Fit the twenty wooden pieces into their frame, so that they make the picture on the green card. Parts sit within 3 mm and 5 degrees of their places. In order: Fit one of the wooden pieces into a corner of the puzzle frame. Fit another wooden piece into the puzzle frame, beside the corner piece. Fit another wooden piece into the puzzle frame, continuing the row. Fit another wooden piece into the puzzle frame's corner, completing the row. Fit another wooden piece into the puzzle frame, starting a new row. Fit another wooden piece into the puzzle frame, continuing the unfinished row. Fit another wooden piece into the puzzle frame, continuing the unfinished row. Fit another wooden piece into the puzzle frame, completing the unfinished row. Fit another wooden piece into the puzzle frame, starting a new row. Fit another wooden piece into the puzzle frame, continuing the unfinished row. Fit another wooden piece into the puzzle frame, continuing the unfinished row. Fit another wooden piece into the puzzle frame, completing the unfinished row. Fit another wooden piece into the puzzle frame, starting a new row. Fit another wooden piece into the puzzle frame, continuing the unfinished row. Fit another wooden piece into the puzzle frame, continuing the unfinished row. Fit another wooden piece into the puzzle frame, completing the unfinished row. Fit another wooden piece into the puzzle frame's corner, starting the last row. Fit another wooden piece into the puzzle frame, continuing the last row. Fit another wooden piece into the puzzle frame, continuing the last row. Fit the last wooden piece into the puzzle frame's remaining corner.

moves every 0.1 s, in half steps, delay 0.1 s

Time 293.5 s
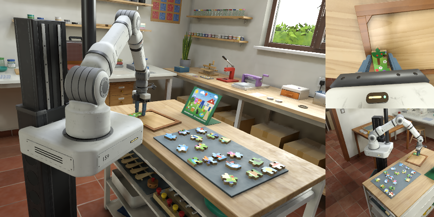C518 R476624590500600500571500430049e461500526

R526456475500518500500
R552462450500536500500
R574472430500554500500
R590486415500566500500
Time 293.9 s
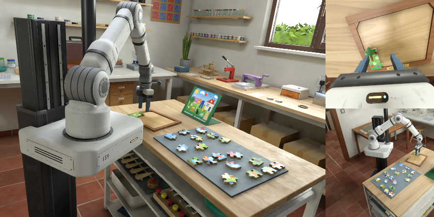C518 R486615580500600500552500415062e466490518

R596494412500570500500
R595498409498572499500
R595500409498572499500
R595500409500572500500
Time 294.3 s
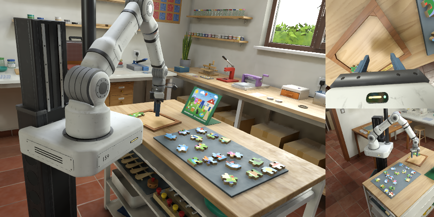C518 R503615564500600500511500401062e474486511

R595500409500574500500
R594498411498574499500
R591500414498572499500
R581506424498564499500
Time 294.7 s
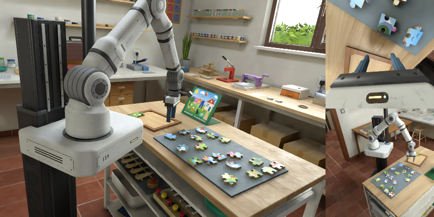C518 R522615545500600500459500409062e485482501

R568510436500552500500
R549514455498538499500
R533516470498524499500
R516516486498512499500
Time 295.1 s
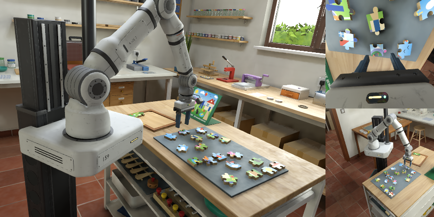C518 R535618532500600500430500429062e495484494

R504514496
hold
hold
hold
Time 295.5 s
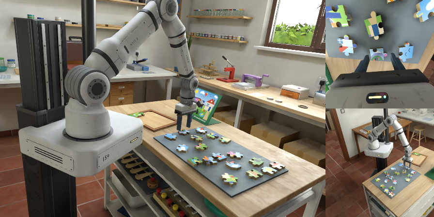C518 R535619532500600500428500430062e496485495

R501510503
R502520505
R502524505
R501518503
R500512500
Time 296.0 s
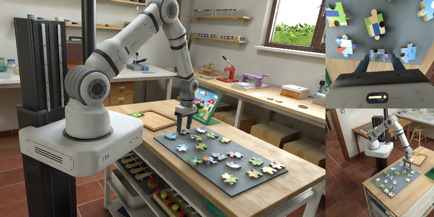C518 R536623532500600499429500430062e498488497

R498510499
hold
R500502500
hold
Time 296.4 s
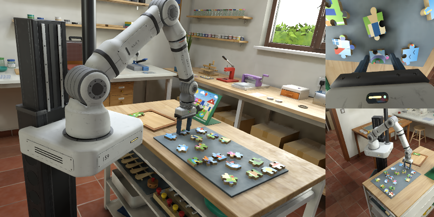C518 R535625532500600499429499430062e498489497

R500500500500500500460
R500500500500500500460
R500500500500500500460
R500500500500500500460
R500500500500500500490
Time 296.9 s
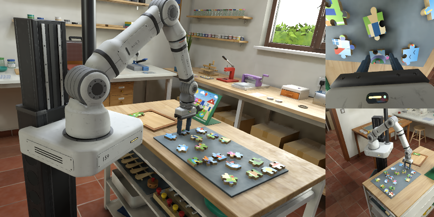C518 R536625532500600499429499430054e498489497

R500500500500500500490
R500500500500500500490
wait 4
R500484500
R499470502
R489460512500490500500
R474460529500476500500
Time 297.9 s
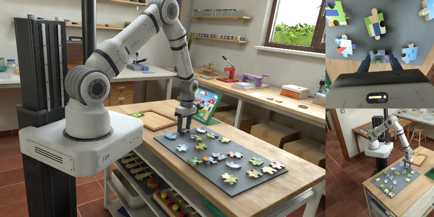C518 R535621533500600500429500430054e496486496

R451468556500456500500
R432478578500440500500
R422490593502430501500
R417496597502426501500
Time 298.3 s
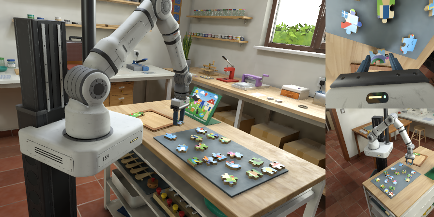C518 R525615545500600499456500410054e487484502

R416500599502426501500
R415500601500426500500
R416500599500426500500
R415500598502428501500
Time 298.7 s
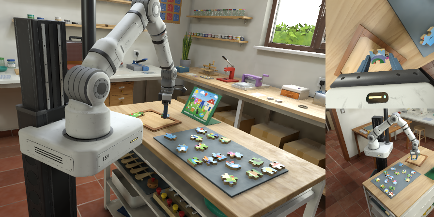C518 R508615566501600499508499400054e477488512

R415500596501430503500
R421502594501432503500
R431508584500440500500
R441514569502452501500
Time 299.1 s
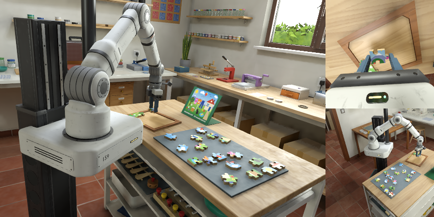C518 R492615586500600499555500416054e468496522

R458520548502468501500
R476522530502480501500
R489518512500490500500
R498514504
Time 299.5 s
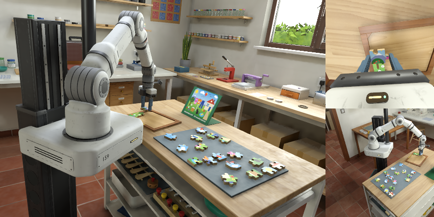C518 R484619595500600500571500430054e465502526

hold
hold
hold
hold
R500500500
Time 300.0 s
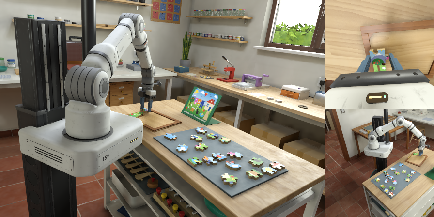C518 R484621596500600500572500430054e465503527

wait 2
R500504500
R501506498
R501508498
hold
R500504500
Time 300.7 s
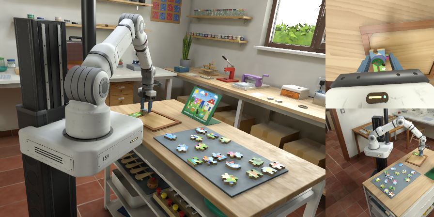C518 R484622595500600500572500430054e465503527

R500504500
R500504500
R500504500
hold
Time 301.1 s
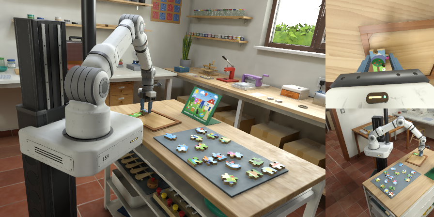C518 R484623595500600499572500430054e465504527

R500502500
R500502500
hold
hold
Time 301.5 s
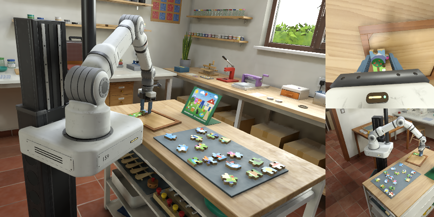C518 R484623596500600500572500430054e465504528

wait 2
R501500498
R501502498
R501504498
R500506500
R500506500
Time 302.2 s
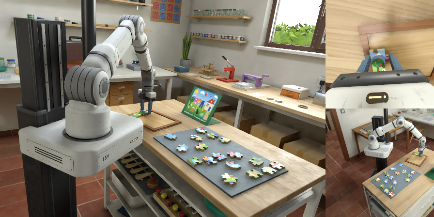C518 R484624595500600500572500430054e465505528

R500506500
R500506500
hold
R500502500500500500510
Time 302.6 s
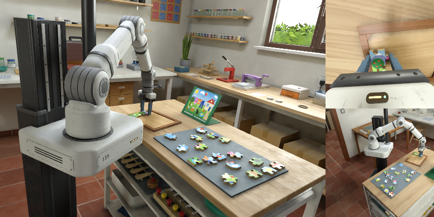C518 R484625595500600500572500430054e465505528

R500502500500500500507
hold
R500500500
hold
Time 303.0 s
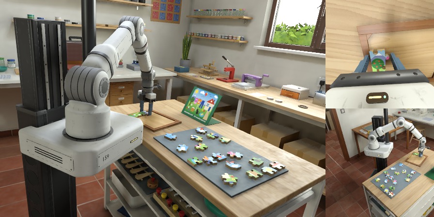C518 R484626595500600500572500430061e465506528

hold
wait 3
R500488500
R502474496500500500490
R512458486
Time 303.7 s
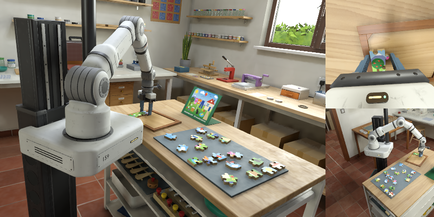C518 R484624595500600500572500430061e465504527

R529454470
R555460445
R576474420
R592488403500500500500
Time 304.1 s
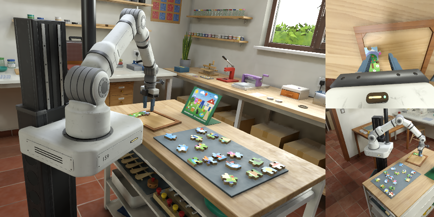C518 R492616587500600500572500430051e470494520

R596496398
R596500398500502500500
R598498399500504500500
R596500398498504499500
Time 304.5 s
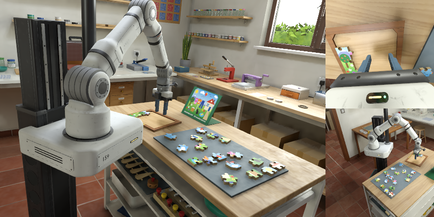C518 R511615566499600500571501430051e481488509

R596500398498504499500
R595500400498506499500
R598498399501506498500
R596500398500506500500
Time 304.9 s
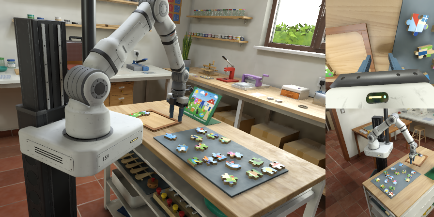C518 R531615545500600500568500427051e493485498

R596500398498506499500
R597500401498506499500
R597500401498506499500
R596500398500506500500
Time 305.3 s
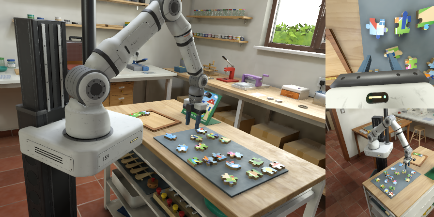C518 R550615524500600500565501424051e504485486

R596500398498506499500
R596500398499506497500
R597500401
R598500399500504500500
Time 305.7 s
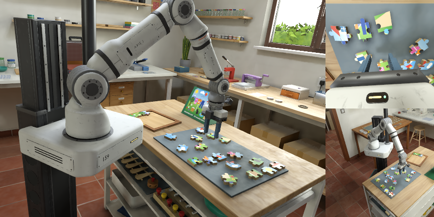C518 R569615502500600500562500422051e514488474

R598500399
R596500398
R595500400
R595500400
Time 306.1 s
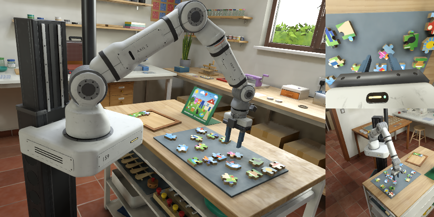C518 R589615481499600500561501421051e523495462

R594500402499498497500
R584504413
R571508426498498499500
R551514447500498500500
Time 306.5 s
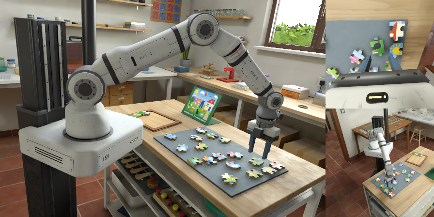C518 R605615463500600500562500421051e530503454

R535518466
R517516484
R505514494
hold
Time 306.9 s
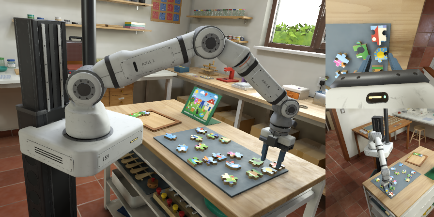C518 R613619455499600500563501422051e534511449

hold
hold
R498510499
R497520496
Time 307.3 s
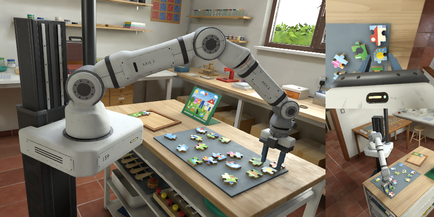C518 R613619455500600500563500422051e534511449

R497524496
R499518497
R500512500
R500508500
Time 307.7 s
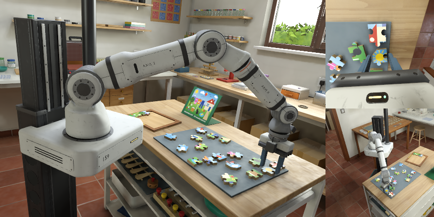C518 R612624454500600500563500422051e535513449

hold
R500502500
R500500500500500500460
R500500500500500500460
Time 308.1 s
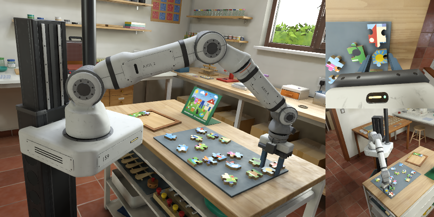C518 R613625454500600500563500422051e536514449

R500500500500500500460
R500500500500500500460
R498500499500500500490
R497500501500500500490
R499500502500500500490
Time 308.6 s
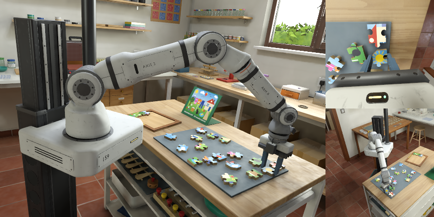C518 R612625454500600500563500422042e535514449

hold
R500500500
hold
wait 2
R500484500
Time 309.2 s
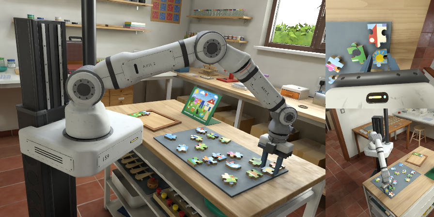C518 R612625454500600500563500422042e536514449

R499470502
R487458516
R469458536
R445466564
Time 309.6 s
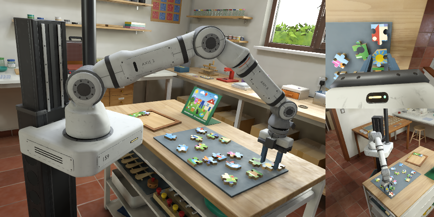C518 R610618458500600500563500422042e532507451

R424478589
R412490603
R410494607
R407498608
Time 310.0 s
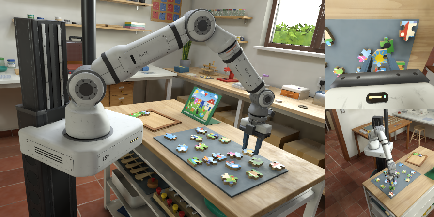C518 R594615478500600500563500422042e524496462

R407500608
R407500608499498502500
R407498608499496502500
R407498608500496500500
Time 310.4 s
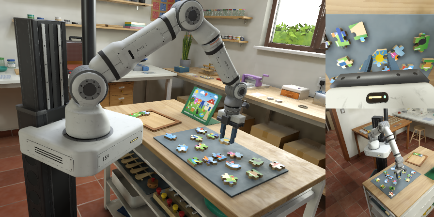C518 R575615500500600499564500423042e515490475

R407500608502496501500
R410500607502494501500
R410500607502494501500
R407500608500494500500
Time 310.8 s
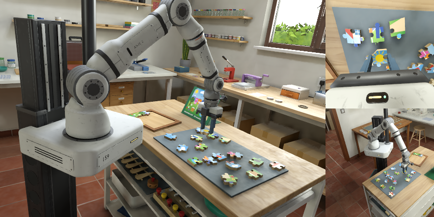C518 R557615523500600500566500425042e505487487

R407498608500494500500
R409498609502494501500
R410500607501494503500
R409500609501494503500
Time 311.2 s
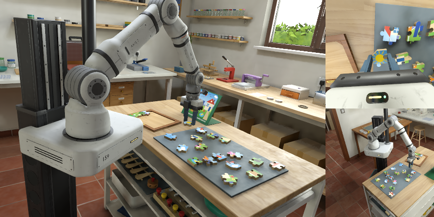C518 R541615543500600500569500428042e497487497

R407500608500494500500
R407500608
R409500609502496501500
R410500607
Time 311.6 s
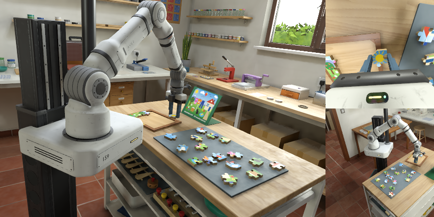C518 R520615568500600499572499430042e484492512

R410500607502498501500
R410500607
R411502605
R420506596
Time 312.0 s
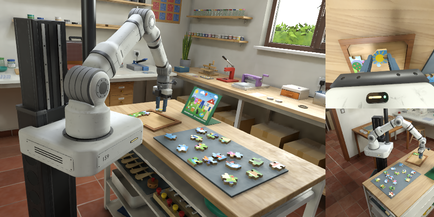C518 R502615591500600500572500431042e474500522

R433512580
R453520557
R471524535
R486520515
